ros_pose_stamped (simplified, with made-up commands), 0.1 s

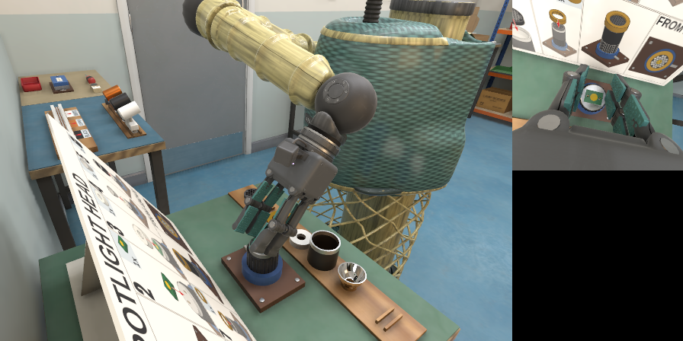R 506 496 98, 59 18 -79, 29 -96 0, 39. Camera 615 840 420, -24 -83 -51, -96 26 3
pose: {position: {x: 0.5059, y: 0.4957, z: 0.0976}, orientation: {x: -0.935, y: -0.139, z: -0.322, w: 0.050}}
gripper: {position: 0.0394}

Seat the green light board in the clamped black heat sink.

pose: {position: {x: 0.5063, y: 0.4955, z: 0.0966}, orientation: {x: -0.935, y: -0.139, z: -0.322, w: 0.051}}
gripper: {position: 0.0438}
